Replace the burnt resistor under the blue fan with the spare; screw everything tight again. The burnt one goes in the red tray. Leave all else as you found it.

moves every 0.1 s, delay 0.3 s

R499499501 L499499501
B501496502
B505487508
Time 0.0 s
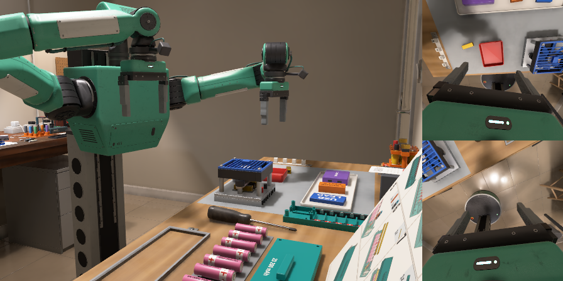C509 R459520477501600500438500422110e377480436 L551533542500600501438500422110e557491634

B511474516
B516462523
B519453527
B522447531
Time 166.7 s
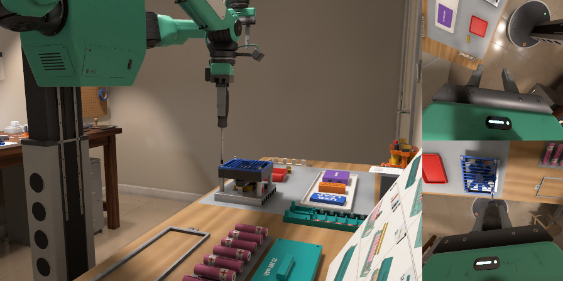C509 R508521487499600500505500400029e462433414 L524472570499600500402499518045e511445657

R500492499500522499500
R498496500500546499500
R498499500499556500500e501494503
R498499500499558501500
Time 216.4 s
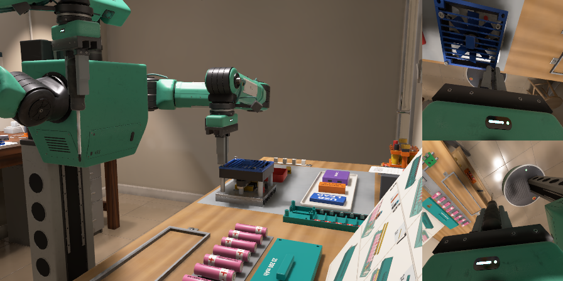C509 R436506428500600500429500570029e359477383 L507555488500600500458500409008e539512575

hold
hold
L499492502
L499485502
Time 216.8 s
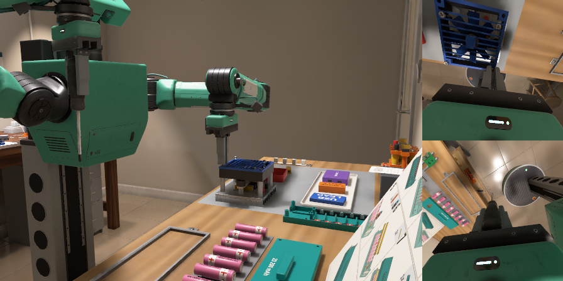C509 R436506428500600500429500570029e359477383 L507554488500600500458500409007e539512575

L500482501
L500484501
L503491500
L508497500
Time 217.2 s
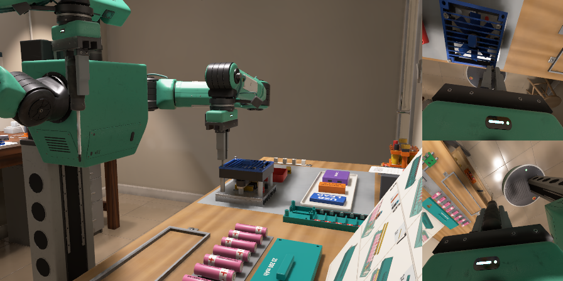C509 R436506428500600500429500570029e359477383 L507551489500600500458500409007e539511575

L510500500
L509501500
L505500500
hold
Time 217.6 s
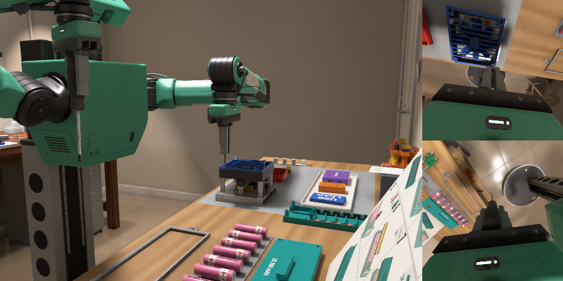C509 R436506428500600500429500570029e359477383 L510548488500600500458500409007e539509575

hold
hold
hold
hold
hold
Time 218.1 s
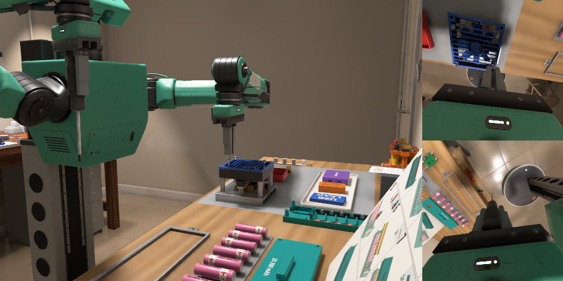C509 R436506428500600500429500570029e359477383 L511548488500600500458500409007e539509575

L500501502
L500502502
L500504501
L500506501
L499510501
L499514502
L500514502
